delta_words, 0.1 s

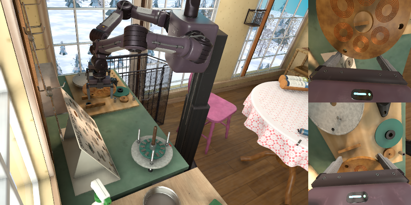R -271 693 1175, 0 100 3, 97 0 25, 110. L -226 693 1001, 1 100 -3, 97 0 25, 110. Base. Camera 836, 6 57 82, 99 -11 0

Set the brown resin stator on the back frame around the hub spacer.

R right 39 up 37 near 27 tipnear 1 cw 6 close 1 L right 15 up 36 near 9 tipaway 2 cw 7 B500500500
